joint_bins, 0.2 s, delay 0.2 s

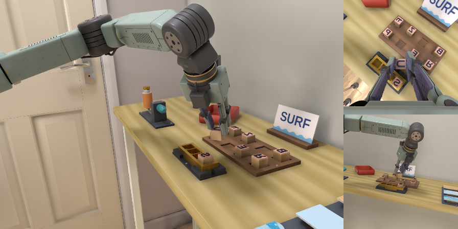R joints 8 106 94 88 102 102 -116, 688 -391 99, 49 21 -85, 40 -92 1, 25. Torso joints 618. Camera 247 -811 303, 57 77 -28, 79 -61 -7

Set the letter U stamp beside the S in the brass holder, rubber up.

141 134 147 106 95 137 82 36 128
